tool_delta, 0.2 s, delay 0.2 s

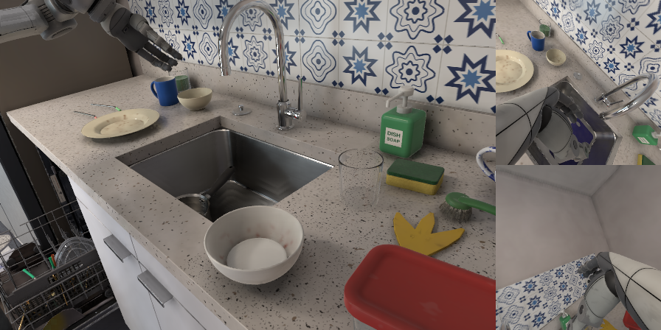R -227 -73 488, 54 41 73, 83 -42 -38, 104, tips 9 -10 133, 25 112 135, 7 113 135, -11 113 131. L -188 141 835, 77 54 -34, 3 -55 -83, 46, tips 13 -20 134, 25 -81 136, 6 -82 135, -11 -82 131. Camera 1345, -5 47 88, 99 11 0

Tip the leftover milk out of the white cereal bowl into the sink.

R499501500500500500500 L450550580489484479489t500492499i500507499m500504499r500504500
